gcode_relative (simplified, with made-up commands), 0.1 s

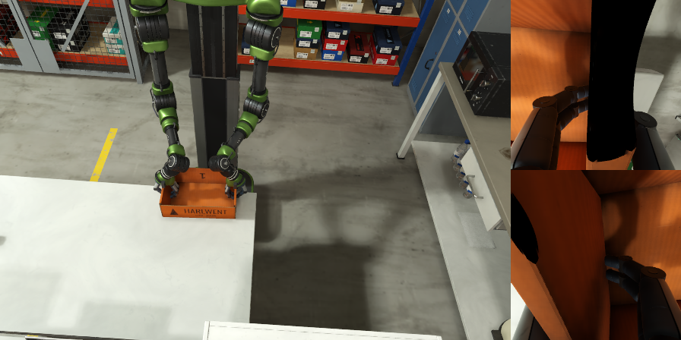R 422 -181 829, 4 -1 -100, 0 100 -1, 20, tips 0 -18 142, 12 19 144, -12 20 144. L 401 143 822, 4 2 -100, -1 100 2, 6, tips 0 10 143, 12 -13 144, -12 -12 145. Base. Camera 1489 194 2354, -63 2 -77, -4 100 5

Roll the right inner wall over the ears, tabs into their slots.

T1 G91 G1 X0.3 Y-1.3 Z0.1 A0.4 B0.0 C0.0 S0.0
T2 G91 G1 X0.0 Y0.0 Z0.0 A0.0 B0.0 C0.0 S0.0
